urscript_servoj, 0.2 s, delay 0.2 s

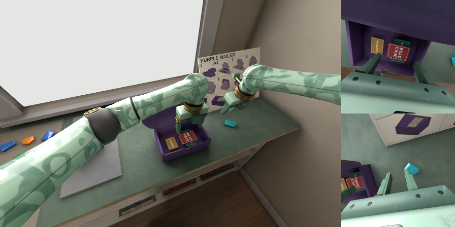R joints 102 47 -107 90 106 -74 45, 585 -263 917, 25 8 -97, 35 -94 1, 34. L joints 78 -7 -73 66 105 -122 129, 498 -79 900, 0 0 -100, 33 -94 0, 89. Torso joints 300. Base. Head 0 46. Camera 162 1 1337, 69 0 -72, 0 -100 0
servoj([1.7870, 0.8175, -1.8591, 1.5741, 1.8555, -1.2838, 0.7867]) # right
rq_move(176) # right
servoj([1.3652, -0.1239, -1.2734, 1.1456, 1.8299, -2.1241, 2.2483]) # left
rq_move(48) # left
set_torso([0.300])
set_base([0.000, 0.000, 0.0000])
set_head([-0.0015, 0.8040])

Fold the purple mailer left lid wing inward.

servoj([1.7872, 0.8188, -1.8590, 1.5756, 1.8552, -1.2836, 0.7867]) # right
servoj([1.3652, -0.1243, -1.2739, 1.1462, 1.8299, -2.1244, 2.2494]) # left
set_base([-0.002, -0.053, 0.0964])
